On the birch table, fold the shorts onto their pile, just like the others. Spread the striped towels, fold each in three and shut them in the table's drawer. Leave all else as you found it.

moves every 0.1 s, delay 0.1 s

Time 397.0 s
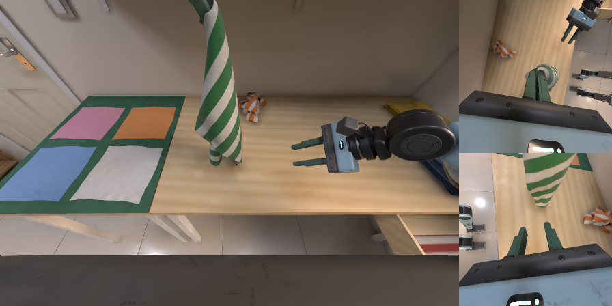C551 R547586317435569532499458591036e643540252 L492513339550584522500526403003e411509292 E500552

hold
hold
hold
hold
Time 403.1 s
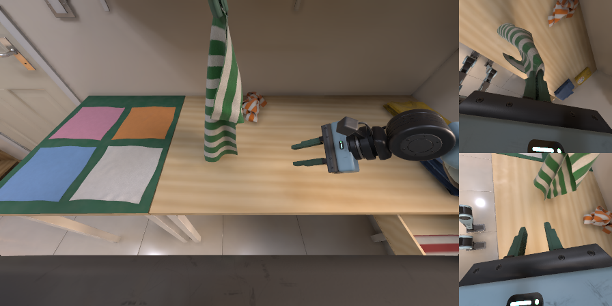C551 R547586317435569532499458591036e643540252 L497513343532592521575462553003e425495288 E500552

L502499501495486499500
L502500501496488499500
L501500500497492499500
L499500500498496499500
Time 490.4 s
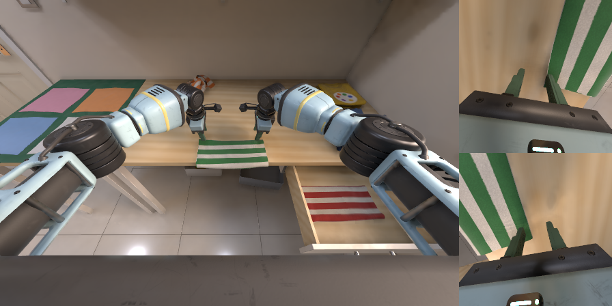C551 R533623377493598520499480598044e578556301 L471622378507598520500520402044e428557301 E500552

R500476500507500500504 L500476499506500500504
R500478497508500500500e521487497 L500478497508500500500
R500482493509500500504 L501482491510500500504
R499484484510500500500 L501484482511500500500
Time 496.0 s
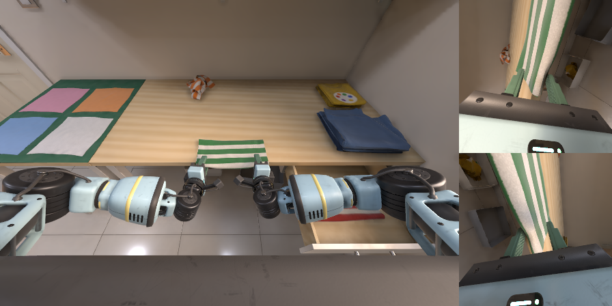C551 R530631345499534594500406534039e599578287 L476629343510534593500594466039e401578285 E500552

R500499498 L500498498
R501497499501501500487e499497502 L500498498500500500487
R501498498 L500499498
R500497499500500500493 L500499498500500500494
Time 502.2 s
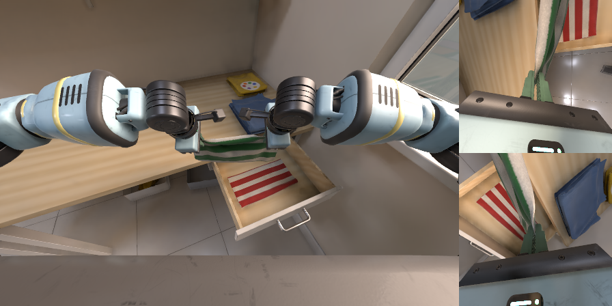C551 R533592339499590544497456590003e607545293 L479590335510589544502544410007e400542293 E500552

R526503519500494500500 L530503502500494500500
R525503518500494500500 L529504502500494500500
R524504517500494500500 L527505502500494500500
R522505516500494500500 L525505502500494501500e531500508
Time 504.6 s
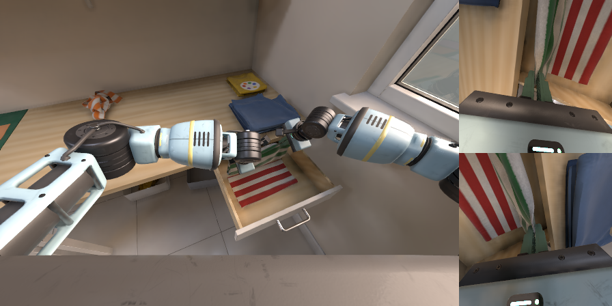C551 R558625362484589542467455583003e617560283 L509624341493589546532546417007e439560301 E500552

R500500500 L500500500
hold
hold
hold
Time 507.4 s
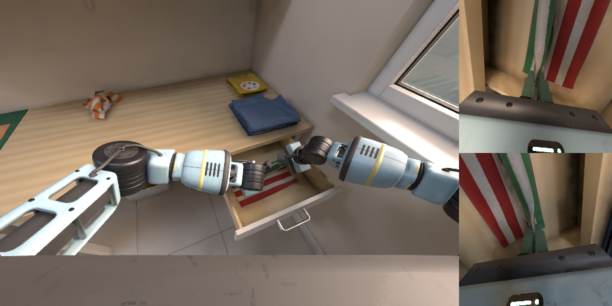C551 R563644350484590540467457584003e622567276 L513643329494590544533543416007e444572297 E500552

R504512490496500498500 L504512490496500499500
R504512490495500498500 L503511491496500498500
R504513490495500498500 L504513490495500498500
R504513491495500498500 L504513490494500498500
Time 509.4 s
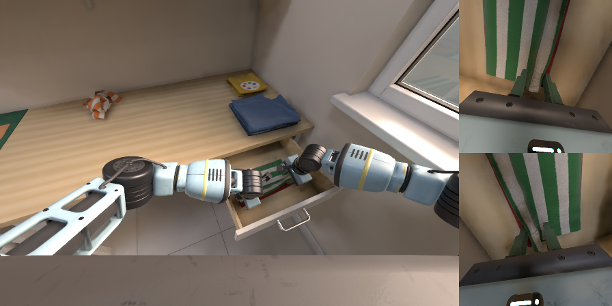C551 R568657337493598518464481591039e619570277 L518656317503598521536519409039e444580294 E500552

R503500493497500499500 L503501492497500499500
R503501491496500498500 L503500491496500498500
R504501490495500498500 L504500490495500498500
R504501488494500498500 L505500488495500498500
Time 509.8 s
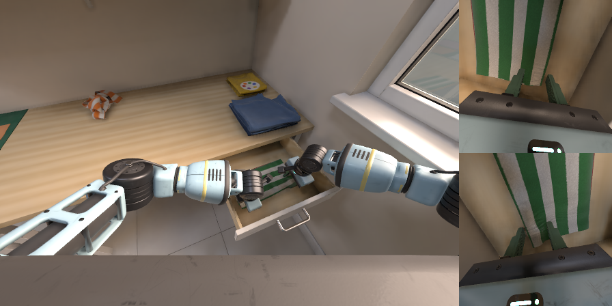C551 R569657334495599512464487592044e620569277 L519656313505599516536513408044e444581293 E500552

R505501488494500498500 L505500488495500498500
R505500489495500498500 L504500489494500498500
R504500490495500498500 L504500490494500498500
R502499493496500498500 L503499493496500498500
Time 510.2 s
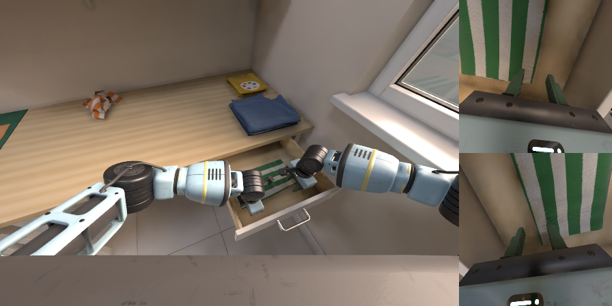C551 R572657328499600503464496593044e620569277 L522656307508599507537503407044e444583292 E500552

R501497496497500499500 L501497496498500499500
R500490498 L500490499e499493504
R501483499501500500500 L500483500501500500500e499489507
R501477500e508487498 L500478500
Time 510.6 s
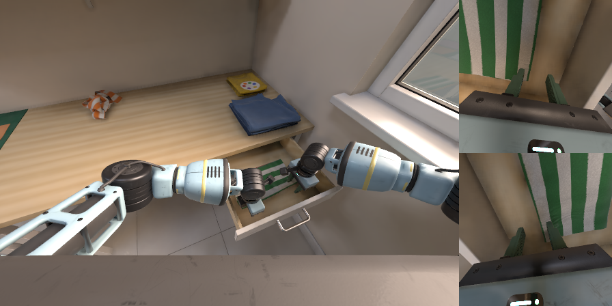C551 R572654327499600501464499593044e621568277 L522653307509599505537501407044e443582293 E500552

R500474500501500501500e508485498 L500475500501500501500
R499474501502500501500 L500473501502500501500
R500475501503500501500 L499475501503500502500
R499475503503499501500 L498476503504500502500
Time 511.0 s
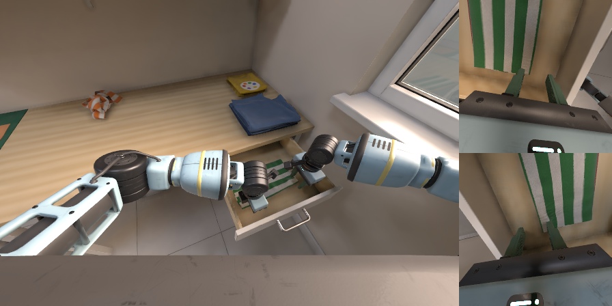C551 R572643328498600504464495593044e624562275 L522642306508599508537504407044e442576296 E500552

R499474504504500502500 L499474505504500501500
R497473506504500502500 L497473507504500502500
R497472507504500501500 L497472508504500502500
R497471509504500501500 L497471509504500502500
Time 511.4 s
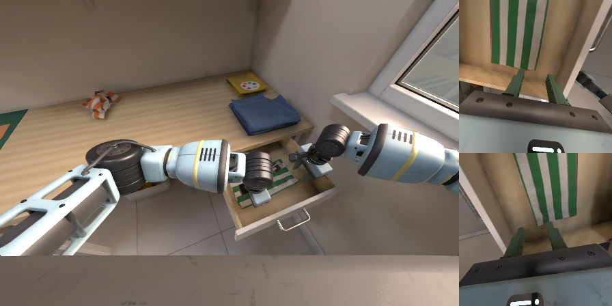C551 R571631330496599510464489593044e627558273 L521630309506599514536511408044e442570298 E500552

R497471509504500502500 L496471509503500502500
R497475507503500502500 L497475508503500501500e498482505
R497481505502500501500 L498481506503500501500
R499490504 L499491503
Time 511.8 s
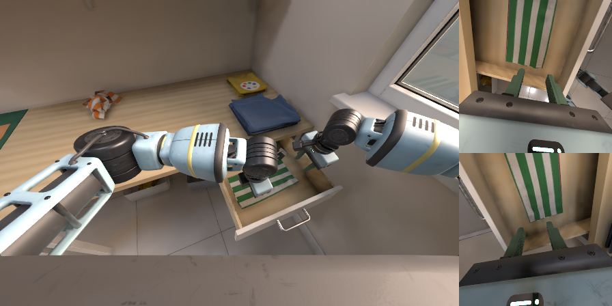C551 R570619333494599515464483592044e629554273 L520618312504598519536517408044e441563301 E500552

R500497502 L500497501
hold
hold
R499498499501501501500 L492498501501502499500
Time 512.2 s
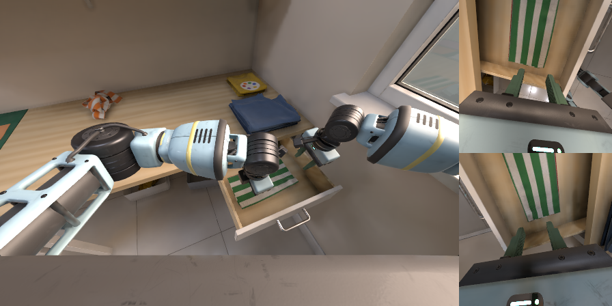C551 R569618334494599516464483592044e629553273 L520616313503598520536518408044e441561301 E500552

R497495498502502501500 L483495502502503499500
R496491497502503502500 L475491503503505498500
R495489496503504502500e505492496 L470489504504506498500
R495488496503505502500e505492496 L468489505504506498500
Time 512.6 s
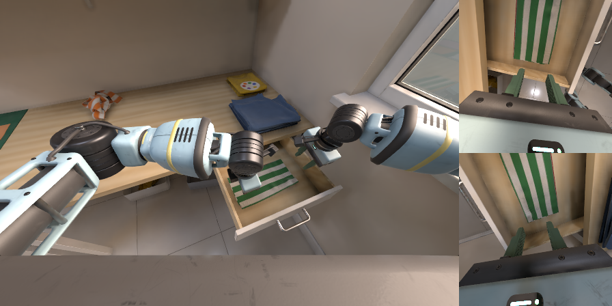C551 R568615333492598519468479593044e630552272 L511614314507597523531520407044e433560301 E500552

R495488496503505503500 L468489505504506498500
R495488496503505503500 L468488505504506498500
R494488496503504503500 L468488505504506498500e461489490
R495489496503504502500 L468489505504506498500
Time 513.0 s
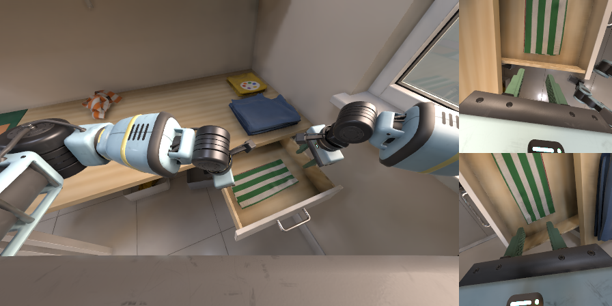C551 R566609331490596525476474593044e631550270 L497608316512595529523526406044e416556299 E500552

R495489496504505502500 L468489504504506498500
R495489496504505503500 L468489504504506498500
R495488496503504503500 L468488505504506498500
R495488496503504502500 L468488505504506498500
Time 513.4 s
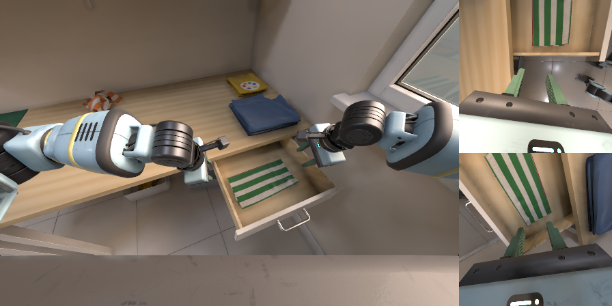C551 R563604329488594531484467593044e633549269 L483603318518592534515531406044e399553292 E500552

R495489496503505502500 L468489505504506498500
R495489497503505503500 L468489504504506498500
R495488497503504503500 L468488504504506498500
R496488496503504503500 L468488504504506498500e469490469
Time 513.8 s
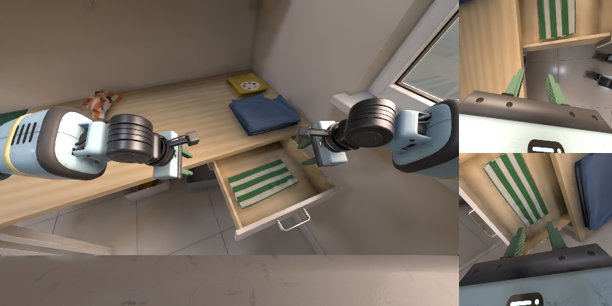C551 R561599328486592536492462592044e634548267 L468598319524589538507537407044e383550281 E500552

R496489496503504502500 L469489504503505498500
R496491497503504502500 L474491503503504498500
R497493498502503502500 L481494503503504499500
R498496499 L490497502
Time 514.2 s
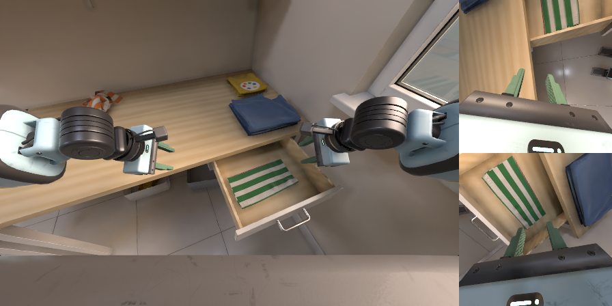C551 R559595326486590541499458591044e635547267 L456593321530586540501542409044e371547268 E500552

R500499500
hold
hold
hold
B501502501
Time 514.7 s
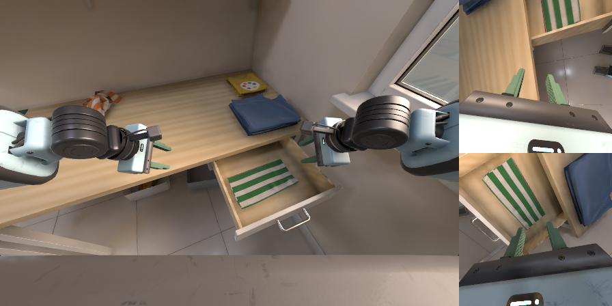C551 R559594326485590542499458591044e635546266 L454593321530586541500542409044e369546265 E500552

B504505503
B507508505
B510512506
B513515508
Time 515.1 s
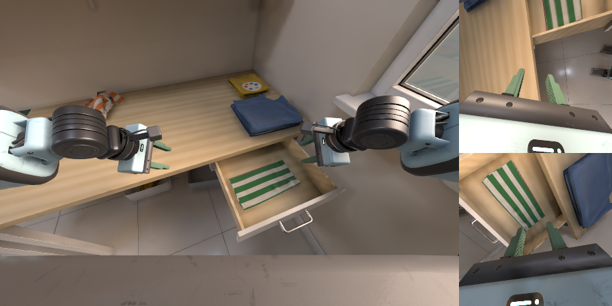C551 R559594326485590542499458591044e634547267 L454593321530586541500543410044e369546265 E500552

B516518510
B518521511
B520524513
B522526515
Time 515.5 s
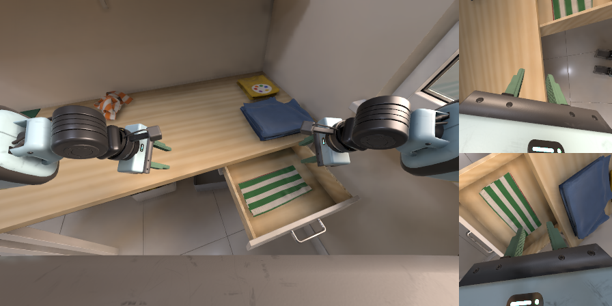C551 R559594326485590542499458591044e633547268 L454593321530586541500543409044e367546265 E500552

B524529516
B526531517
B528533518
B529535519
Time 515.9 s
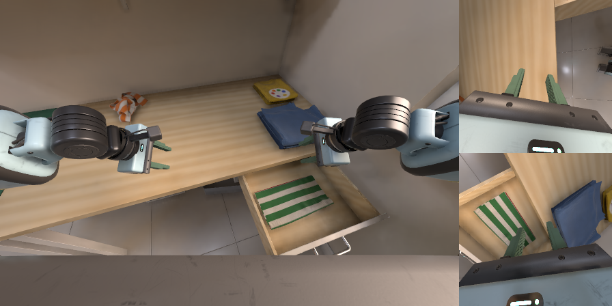C551 R559594326485590542499458591044e634547267 L454593321530586541500543409044e369546265 E500552

B530537520
B531537520
B532538520
B532538521
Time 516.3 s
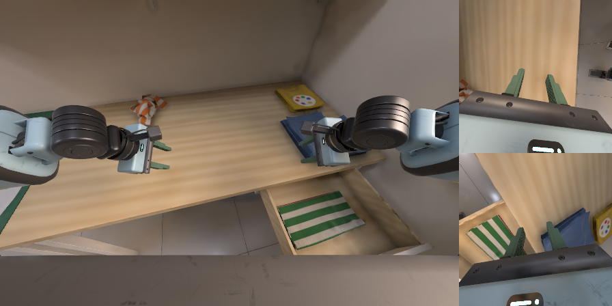C551 R559594326485590542499458591044e635547266 L454593321530586541500542409044e369546265 E500552

B532539521
B532539521
B532539521
B531538521
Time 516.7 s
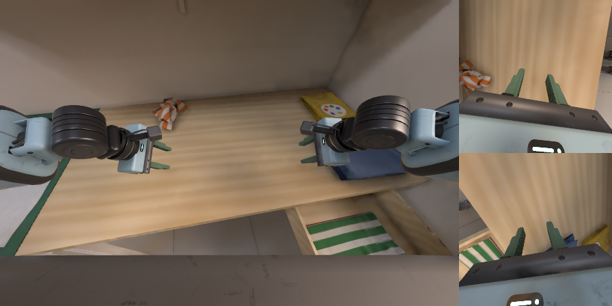C551 R559594326485590541499458591044e635546266 L454593321530586541500542409044e369546265 E500552

B530536520
B530535519
B528534518
B527532518
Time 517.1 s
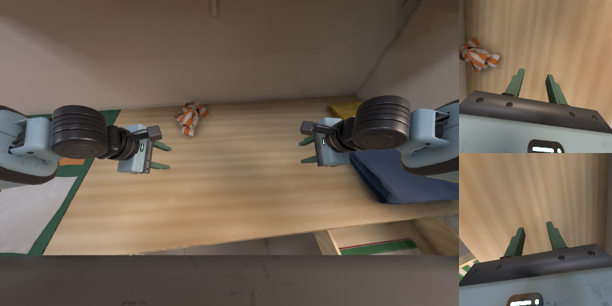C551 R559594326485590541499458591044e632546269 L454593321530586541500542409044e367546265 E500552

B525530517
B523527515
B521525513
B519522512
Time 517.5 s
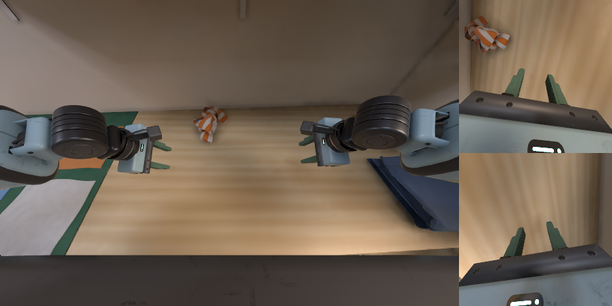C552 R559594326486590541499458591044e635546266 L454593321530586541500542409044e369546265 E500552

B516519511
B514516509
B511513507
B508510505
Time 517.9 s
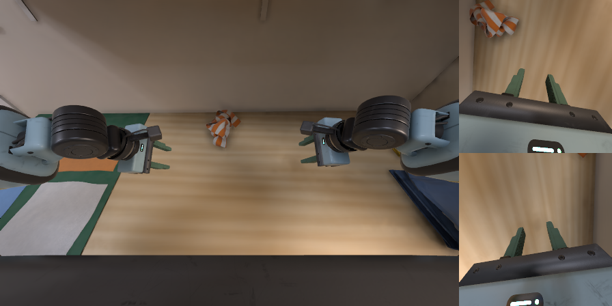C551 R559594326486590541499458591044e635546266 L454593321530586541500542409044e369546265 E500552

B505506504
B503503502
hold
hold
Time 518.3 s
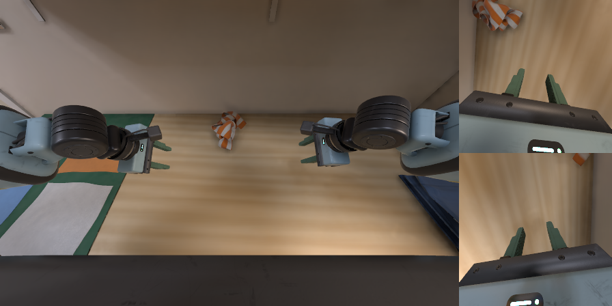C551 R559594326486590541499458591044e635546266 L454593321530586541500542409044e369546265 E500552

hold
hold
hold
R496502506500500501500 L502502506
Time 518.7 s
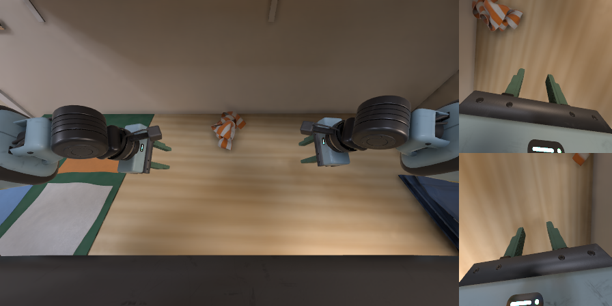C551 R559594326485590542499458591044e635546266 L454593321530586541500542409044e369546265 E500552

R492503512500499501500 L503503513
R487505517500499502500 L505505520
R484506521500499503500 L506506524
R484506523500499503500 L507507525
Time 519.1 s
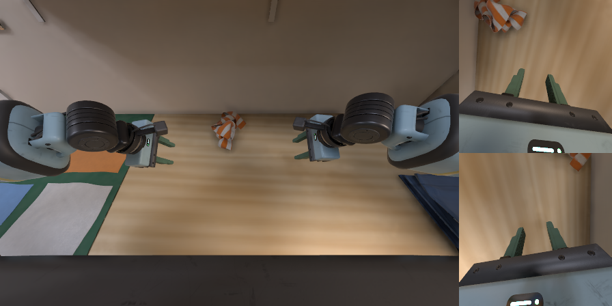C551 R554596333482589541500458591044e630548272 L456595329530586540500542409044e373548270 E500552

R484506523500498503500 L507506525
R483506523500498503500 L507506525
R483506523501499503500 L507507526
R484506523501499503500 L507507526
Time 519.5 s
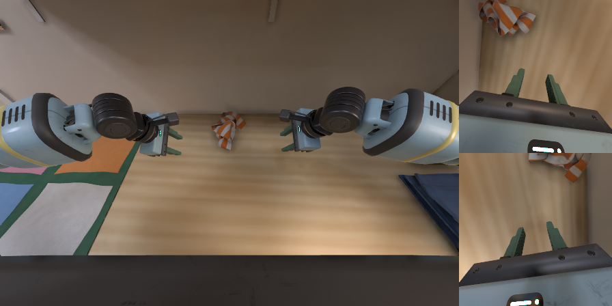C551 R548599342478589541499458591044e625550278 L459597339530586540500542409044e377549275 E500552

R484506523500499503500 L507506525e514500514
R483506523500499503500 L507506525
R483505522500498503500e483502514 L506506525
R484505522500499503500e483501513 L506507525
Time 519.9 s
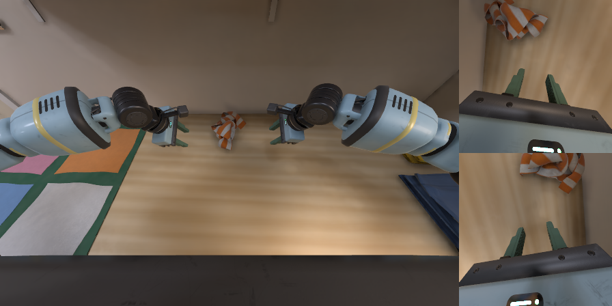C551 R539602354473588540499458591044e616553286 L462601352530586540500542409044e385551283 E500552

R484505522501499503500 L506506525
R487506518 L505505521
R491504514500499502500 L504504515
R495501507 L502501508
